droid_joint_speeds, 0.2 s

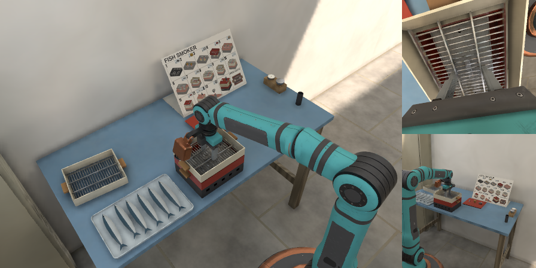R joints -23 -2 106 0 75 -83, 586 221 920, 1 0 -100, -96 -27 -1, 57. Base. Camera -237 556 1933, 65 -24 -72, -38 -92 -3

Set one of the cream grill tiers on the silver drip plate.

[0.00, 0.00, 0.01, 0.00, -0.01, 0.00, 0.58, 0.000, 0.000, 0.00]
